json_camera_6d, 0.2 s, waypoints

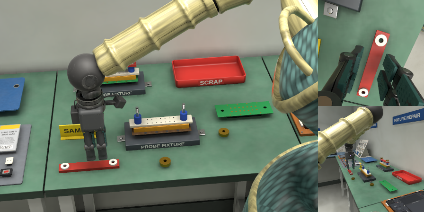R -159 106 1349, 3 79 61, 9 61 -79, 36. Camera 963, -3 -79 -61
{"arm": {"position": [-0.159, 0.106, 1.349], "rotation": [0.996, -0.077, 0.053, 0.089, 0.610, -0.788], "gripper": 0.036}}

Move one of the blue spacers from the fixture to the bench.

{"arm": {"position": [-0.111, 0.019, 1.345], "rotation": [0.996, -0.077, 0.053, 0.089, 0.602, -0.794], "gripper": 0.033}}
